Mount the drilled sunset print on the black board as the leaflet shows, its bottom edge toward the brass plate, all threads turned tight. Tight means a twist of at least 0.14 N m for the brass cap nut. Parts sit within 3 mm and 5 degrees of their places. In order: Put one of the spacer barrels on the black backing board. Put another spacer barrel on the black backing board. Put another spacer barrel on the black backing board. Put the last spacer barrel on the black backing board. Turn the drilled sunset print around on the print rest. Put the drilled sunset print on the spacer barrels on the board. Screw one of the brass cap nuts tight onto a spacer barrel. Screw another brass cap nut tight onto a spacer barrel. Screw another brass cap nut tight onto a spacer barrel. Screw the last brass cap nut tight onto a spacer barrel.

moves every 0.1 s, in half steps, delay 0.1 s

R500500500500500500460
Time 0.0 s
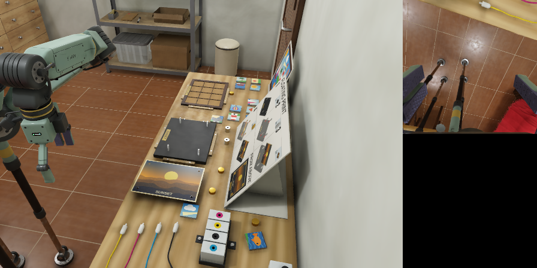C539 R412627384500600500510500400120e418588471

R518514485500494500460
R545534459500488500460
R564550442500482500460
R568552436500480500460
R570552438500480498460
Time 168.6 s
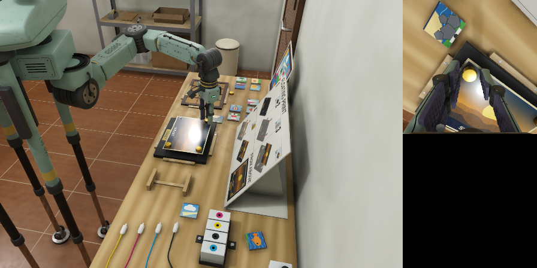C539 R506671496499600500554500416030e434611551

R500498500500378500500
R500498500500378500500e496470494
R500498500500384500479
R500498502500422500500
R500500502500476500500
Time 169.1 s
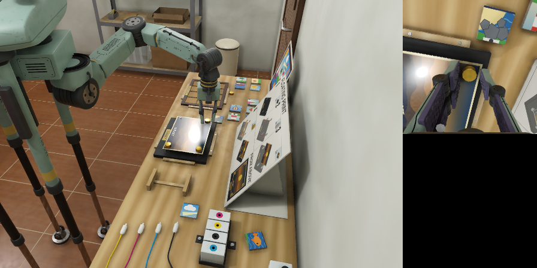C539 R506671496500600500599500516027e433604549

R500500500500542500500e500506502
R500500500500594500500
R500500500500620500500e502524506
R500500500500624500500
R500500500500624500500e504526504
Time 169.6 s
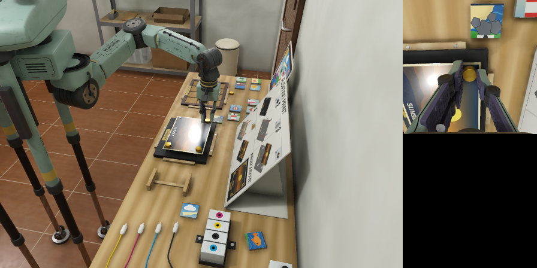C539 R506671497500600500594500467020e433607550

R500500500498624500500
R500500500498622500500e500518504
R500500500500624500500
R498500500500622498500
R498500500500624500500e500522504
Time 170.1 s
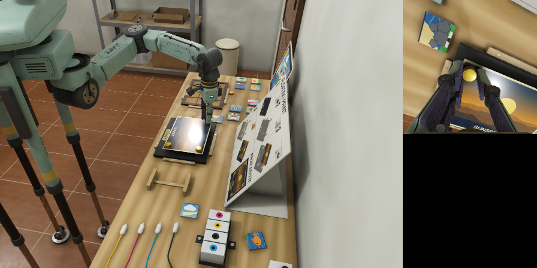C539 R506671496499600500511500401020e434613551

R498500500500626500500
R500500502500626500500e500514502
R500500502500624500500
R500500502500622500500e502512500
R500502502500624500500
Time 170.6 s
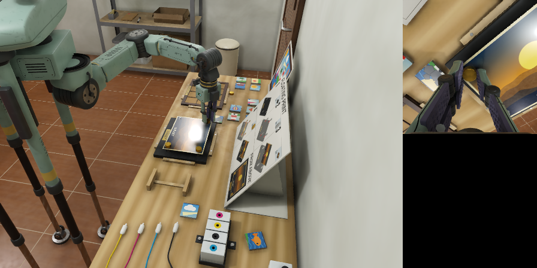C539 R506671496500600500415500447020e435618551

R500504502500626500500e502514500
R500506502500624500500
R500506502500622500500e502516500
R500508502500624500500
R502510502500626500500e498512502
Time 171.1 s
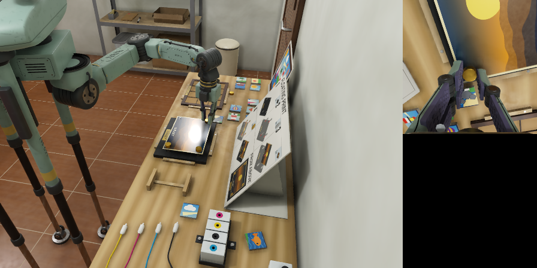C539 R506671496500600500415500553020e435622551

R502510502500624500500e498510502
R502510502500624500500e498510502
R500510502500624500500e500514502
R500508500500618500500e502514500
R500508500500576502500e502508500
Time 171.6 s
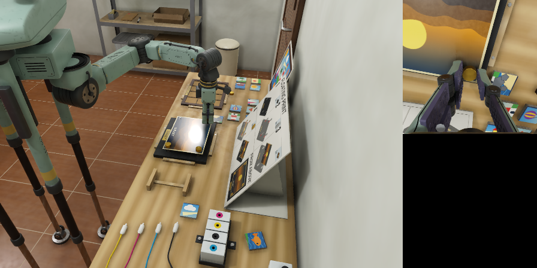C539 R506671497500600500511500599020e436625552

R502510500500530502500
hold
R500508502500502500500
hold
R500508502500500500514
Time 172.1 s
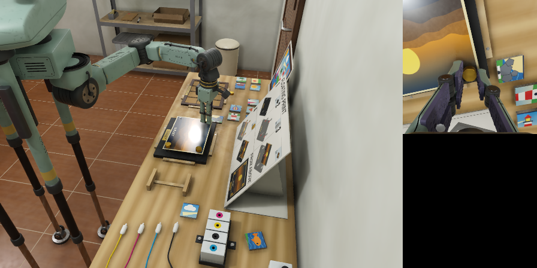C539 R506671496500600500543500590019e436625551

hold
hold
hold
R500502498500500500500
hold
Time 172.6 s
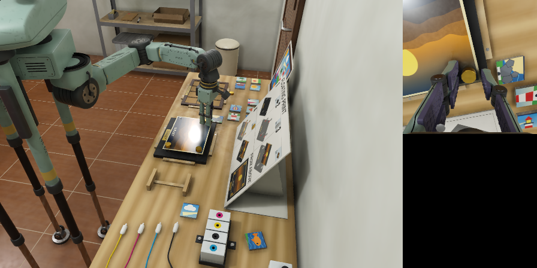C539 R506672497500600500543500590034e436626551

hold
hold
R504470510500488500510
R509446522500472500500
R517456542500448500500e496472500
R527484559500428500500e490482504
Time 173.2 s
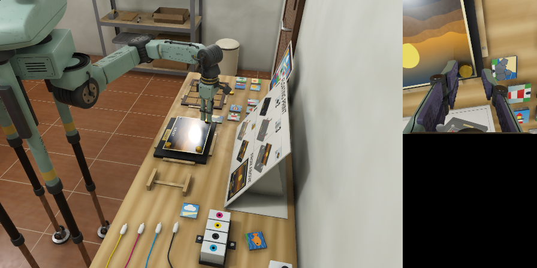C539 R507667499500600500534500594038e436623551

R530500569500418500500e490488504
R530500569500414500500e492492504
R528502569500414500500e496496502
R528502569502414500500e498490500
R528502569502416500500e502490498
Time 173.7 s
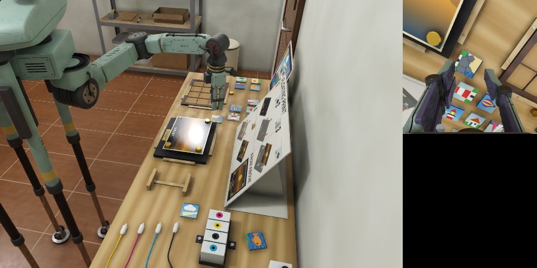C539 R514664516500600499463501593044e434620552

R530498569502414500500e502496498
R530498569502414500500e506496496
R528502567502416500500e510494494
R530502567500416498500e510492494
R530500567500416498500e512492492
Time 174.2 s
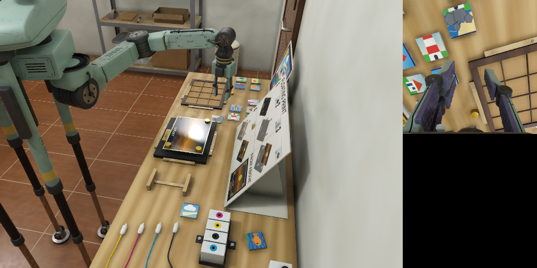C539 R522665534499600499408499540044e435619551

R530500569502414500500
R530500569502414500500
R530500569502414500500
R528500567502416500500e533494479
R530500567502414500500e537488473
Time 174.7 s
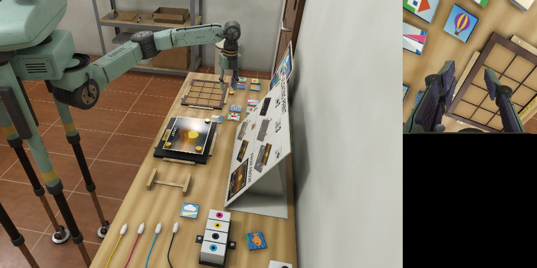C539 R530665552499600499407499464044e441618548

R530502567502416498500
R527506561502426498500
R521516547502442500500
R513520526502466500500
R506522508
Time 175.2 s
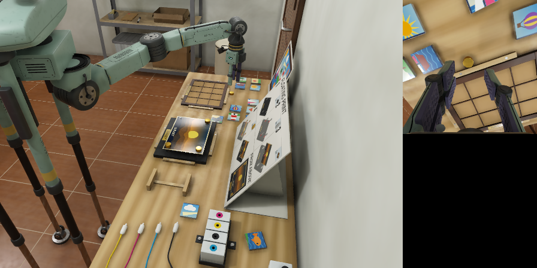C539 R537666568499600499451499413044e452617540

R502514500
hold
hold
hold
R498522494500504500486
